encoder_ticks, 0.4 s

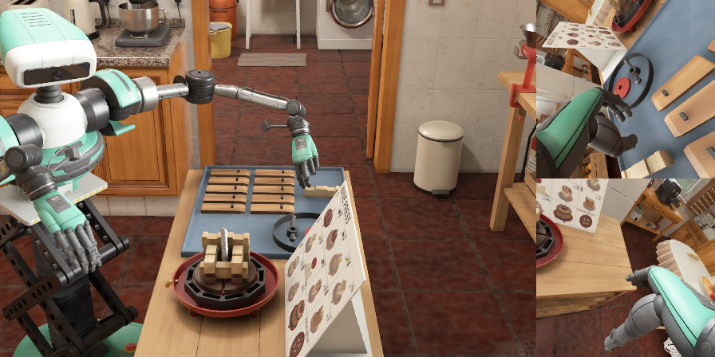R joints 69 66 -34 113 67 -92 35, 515 -303 270, 0 0 -100, 100 0 0, 96, tips 15 -12 123, 21 106 124, 4 106 125, -13 107 122, -28 104 102. L joints 76 80 -73 69 122 -60 -83, 530 528 93, 21 13 -97, -56 83 -1, 30, tips 15 -24 124, 24 -69 125, 6 -69 125, -10 -40 66, -22 -40 59. Torso joints 225. Base. Camera 1516 -970 1030, -53 71 -46, 80 60 0
2830,2798,1665,3336,2805,1006,2444,96,15,-12,123,21,106,124,4,106,125,-13,107,122,-28,104,102,2918,2958,1213,2835,3439,1365,1106,30,15,-24,124,24,-69,125,6,-69,125,-10,-40,66,-22,-40,59,225,0,0,2048

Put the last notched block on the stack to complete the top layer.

2829,2798,1665,3336,2805,1006,2444,96,15,-12,123,21,106,124,4,106,125,-13,107,122,-28,104,102,2921,2913,1164,2649,3522,1319,945,30,15,-24,124,24,-68,125,6,-69,125,-10,-41,65,-21,-40,59,225,0,0,2048
